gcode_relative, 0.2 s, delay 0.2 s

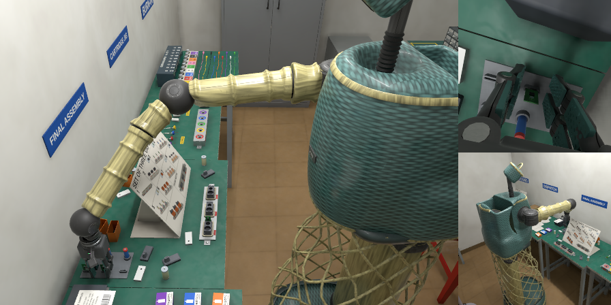R 884 18 45, -1 0 -100, 99 -12 -1, 38. Base. Camera 535 809 1104, -9 -79 -60, -99 11 0

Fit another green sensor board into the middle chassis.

G91 G1 X0.0 Y0.0 Z0.0 A0.0 B0.0 C0.0 S11.9
